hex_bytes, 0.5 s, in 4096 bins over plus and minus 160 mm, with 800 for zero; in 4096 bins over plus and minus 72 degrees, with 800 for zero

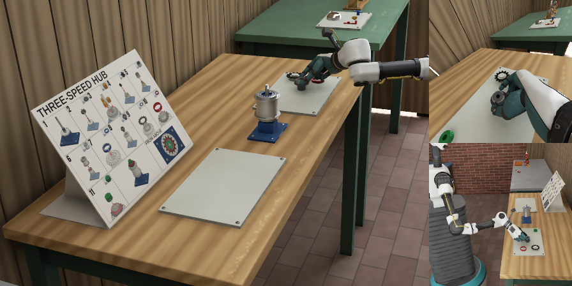R 242 689 1797, -74 67 10, 13 0 99, 26, tips 15 19 125, 15 75 126, 7 44 74, -10 40 66, -21 39 60. Base. Camera 735, -3 45 89, 100 6 0

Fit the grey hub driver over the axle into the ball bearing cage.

800800800800800800FB880187B7EB80C77E7ED8088007D880180D7E57FE7FE7EA800800800
